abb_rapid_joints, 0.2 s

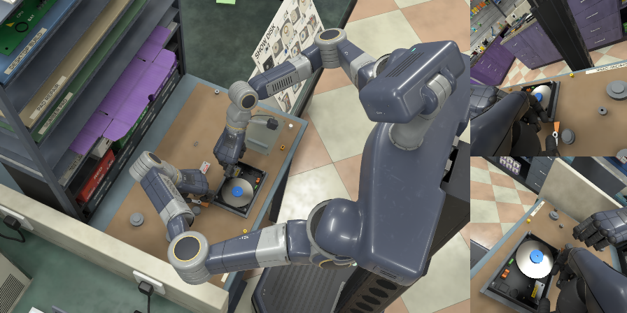R joints 39 62 -95 90 86 -62 -39, 412 -43 942, -10 -8 -99, 4 100 -9, 24, tips 17 20 107, 17 74 108, 6 44 74, -10 40 66, -21 39 60. L joints 24 75 -100 56 117 -89 -116, 465 116 950, 0 0 -100, 82 57 0, 11, tips 17 -28 106, 18 -66 108, 6 -43 74, -10 -40 66, -22 -39 59. Torso joints 693. Base. Camera 129 654 2359, 18 -45 -88, -91 -42 3
T_ROB_R: MoveAbsJ [38.6,62.0,-95.4,89.7,85.7,-62.1,-39.3], vmax, fine, tool0;
T_ROB_R: g_MoveTo 24.3;
T_ROB_R: Set_thumb [16.5,19.6,106.8];
T_ROB_R: Set_index [16.7,74.2,107.6];
T_ROB_R: Set_middle [6.1,43.6,74.2];
T_ROB_R: Set_ring [-9.6,40.2,65.8];
T_ROB_R: Set_little [-21.3,38.8,59.5];
T_ROB_L: MoveAbsJ [24.5,75.0,-99.6,56.5,116.7,-89.0,-116.0], vmax, fine, tool0;
T_ROB_L: g_MoveTo 11.1;
T_ROB_L: Set_thumb [16.9,-28.5,106.3];
T_ROB_L: Set_index [17.5,-65.7,107.6];
T_ROB_L: Set_middle [6.2,-43.4,74.3];
T_ROB_L: Set_ring [-9.5,-39.8,66.2];
T_ROB_L: Set_little [-21.5,-39.0,59.4];
Set_torso [692.8];
Set_base [0.0,0.0,0.0];

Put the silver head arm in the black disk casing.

T_ROB_R: MoveAbsJ [38.6,62.0,-95.3,89.8,85.8,-62.1,-39.2], vmax, fine, tool0;
T_ROB_R: g_MoveTo 24.9;
T_ROB_R: Set_thumb [15.7,19.1,106.5];
T_ROB_R: Set_middle [6.1,43.6,74.3];
T_ROB_R: Set_ring [-9.7,40.4,65.4];
T_ROB_R: Set_little [-20.7,39.2,59.3];
T_ROB_L: MoveAbsJ [15.5,75.3,-101.1,49.2,115.1,-95.4,-129.5], vmax, fine, tool0;
T_ROB_L: g_MoveTo 11.3;
T_ROB_L: Set_thumb [17.0,-27.6,105.6];
T_ROB_L: Set_index [17.5,-65.8,107.7];
T_ROB_L: Set_middle [6.2,-43.5,74.5];
T_ROB_L: Set_ring [-9.6,-39.7,66.2];
T_ROB_L: Set_little [-21.4,-39.0,59.4];
Set_torso [691.9];
Set_base [0.0,0.1,0.0];
